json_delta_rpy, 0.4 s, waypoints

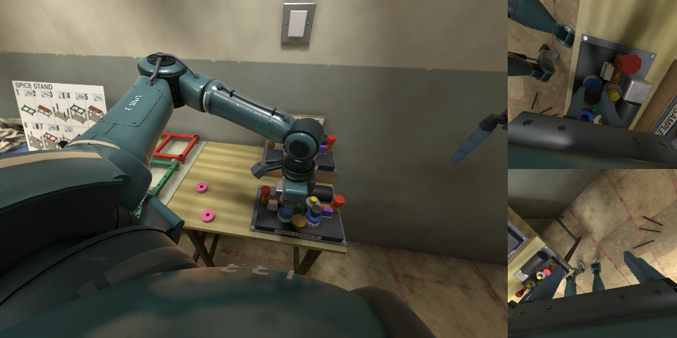R 546 -194 263, 0 0 -100, 0 -100 0, 110. L 364 125 95, 0 0 -100, 90 44 0, 28. Base. Camera 96 48 479, 59 42 -69, 58 -81 0

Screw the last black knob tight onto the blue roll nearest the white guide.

{"right": {"position": {"x": 0.3, "y": -0.2, "z": -0.2}}, "left": {"position": {"x": -0.3, "y": 0.1, "z": -1.8}, "rotation": {"roll": 0.1, "pitch": 0.0, "yaw": 46.6}, "grip": 0.39}}
